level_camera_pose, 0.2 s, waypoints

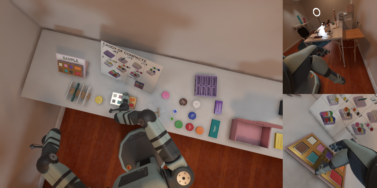R -138 1210 108, -16 99 6, 21 -3 98, 81, tips 14 -8 104, 18 86 105, 3 86 105, -11 87 103. L -629 1138 -291, -52 82 -24, -35 6 93, 81, tips 12 14 102, 18 -89 104, 4 -93 104, -11 -93 101. Base. Camera 1239, -1 99 12, 100 1 0
R465802277484599506521497598081t500500500i500500500m500500500r500500500 L343784177448582476465506593081t500500500i500500500m500500500r500500500 B500500500

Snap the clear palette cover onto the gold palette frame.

R465804276485599507520496598081t499490494i500508496m500508497r500510495 L343785177t501500500i500497498m500501501r500501500
